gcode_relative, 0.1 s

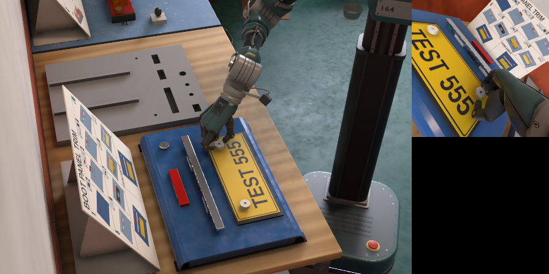R 375 -396 44, 4 3 -100, 82 -57 1, 19, tips 17 23 107, 17 71 108, 7 44 73, -10 40 65, -22 40 57. Base. Camera 1623 -111 1271, -71 -18 -68, -26 97 1

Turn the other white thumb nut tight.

G91 G1 X-0.1 Y-0.4 Z0.2 A0.2 B0.0 C9.1 S18.9
